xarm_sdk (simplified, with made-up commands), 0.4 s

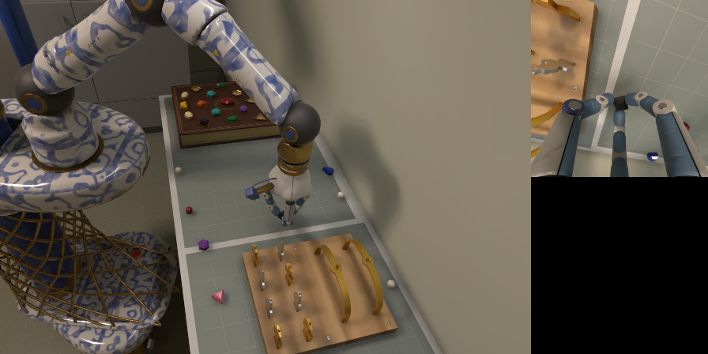R 591 -115 49, 1 0 -100, -11 99 0, 19, tips 0 -18 147, 15 9 147, -15 9 146. Base. Camera 545 -653 711, -1 70 -72, 99 8 7
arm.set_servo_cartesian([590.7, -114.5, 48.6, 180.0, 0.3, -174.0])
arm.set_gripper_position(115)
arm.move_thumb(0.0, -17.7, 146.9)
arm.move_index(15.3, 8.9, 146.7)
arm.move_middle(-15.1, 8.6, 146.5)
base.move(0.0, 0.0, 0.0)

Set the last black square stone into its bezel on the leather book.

arm.set_servo_cartesian([546.4, -47.2, 76.6, 180.0, 0.1, -171.7])
arm.set_gripper_position(24)
arm.move_thumb(0.0, -12.5, 144.8)
arm.move_index(8.3, 3.9, 143.7)
arm.move_middle(-8.1, 4.5, 143.5)
base.move(0.0, 0.1, 0.0)
